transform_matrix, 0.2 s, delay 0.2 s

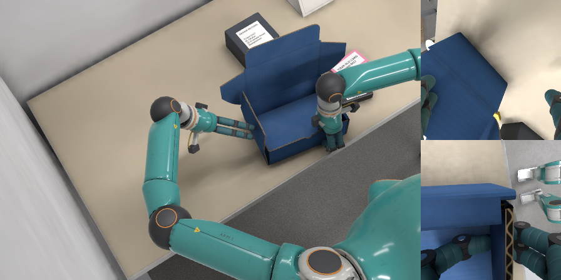R 425 -77 805, -9 2 -100, -98 15 9, 0, tips 0 -7 127, 12 9 129, -12 8 128. L 561 149 900, -10 -60 -79, 78 44 -43, 126, tips 0 75 145, 12 -74 146, -12 -74 147. Base. Camera -159 493 2315, 44 -18 -88, -52 -85 -9
right matrix: -0.155 -0.984 -0.092 0.425 -0.988 0.153 0.021 -0.077 -0.007 0.094 -0.996 0.805; gripper: 0.000; thumb: 0.000 -0.007 0.127; index: 0.012 0.009 0.129; middle: -0.012 0.008 0.128
left matrix: -0.613 0.784 -0.096 0.561 0.662 0.443 -0.604 0.149 -0.431 -0.434 -0.791 0.900; gripper: 0.126; thumb: 0.000 0.075 0.145; index: 0.012 -0.074 0.146; middle: -0.012 -0.074 0.147
base: 0.000 0.000 0.000

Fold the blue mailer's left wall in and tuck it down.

right matrix: -0.152 -0.983 -0.104 0.424 -0.988 0.151 0.019 -0.077 -0.003 0.106 -0.994 0.795; thumb: 0.000 0.006 0.118; index: 0.012 -0.005 0.122; middle: -0.012 -0.004 0.122
left matrix: -0.698 0.711 -0.088 0.555 0.632 0.552 -0.545 0.128 -0.338 -0.436 -0.834 0.899; middle: -0.012 -0.075 0.146
